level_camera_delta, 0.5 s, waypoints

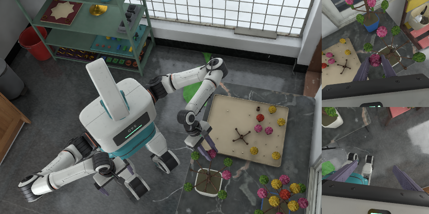R -372 1342 425, 0 100 0, -77 0 -64, 128. L 45 1414 564, 39 86 -32, -64 1 -77, 40. Base. Camera 1671, -12 85 51, 99 14 0

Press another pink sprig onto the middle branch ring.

R500500500 L500509502495501502490 B500500500
